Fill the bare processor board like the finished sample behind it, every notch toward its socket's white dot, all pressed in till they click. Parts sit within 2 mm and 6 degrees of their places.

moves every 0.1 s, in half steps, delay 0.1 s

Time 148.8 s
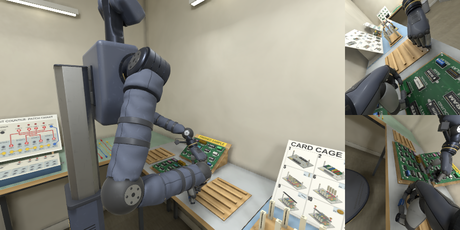C510 R517623407500600500490500600007t518530606i518562608m507544572r490540564l479539557e467556331 L532616455500600500439500579007t518470606i518440608m506456574r490460566l479461560e452540505

R500472500m500500497r500500497l501500498 L500514500t500496500
R498466500i501492497m500500497l500500498 L500522500t500500499
R500468500m500500497r500500497l500500498 L498532502t500499499i500503499m500500499r500500498l500500498
R502482500 L496540502t501497499i501504499m500500497r500500497
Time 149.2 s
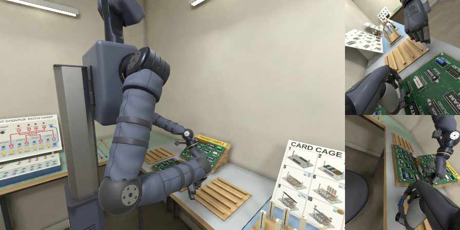C510 R516617407501600500491500600007t518530607i518561608m507544568r490540561l479540555e466555329 L533618455501600499439501579002t517466604i519442606m506456574r490460566l479461560e452541503

R504496502500500502500m500500497r500501497l500501498 L494542504l501500497
L492540506m500500497r500500497l501499497
L490536508m500500498l501500498
R504502502m500501498r500501498l500501498 L490522508t500501503i499499504m500500499r500500499
